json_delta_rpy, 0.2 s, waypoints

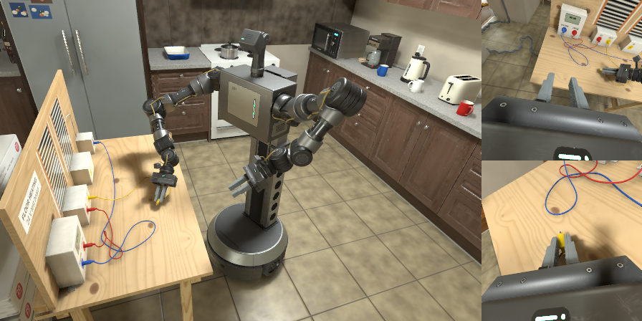R 625 -14 37, 66 50 -56, 60 -80 0, 12. L 511 351 263, 77 -36 -52, -43 -90 0, 30. Base. Camera 1116 960 976, -60 -58 -56, -72 69 6

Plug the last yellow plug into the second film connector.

{"right": {"position": {"x": 6.1, "y": -23.4, "z": 37.2}, "rotation": {"roll": 0.0, "pitch": 0.0, "yaw": -8.0}, "grip": 0.00}, "left": {"position": {"x": -0.3, "y": 0.0, "z": 0.1}}, "base": {"forward": -0.1, "left": 0.0, "turn_left": 0.0}}
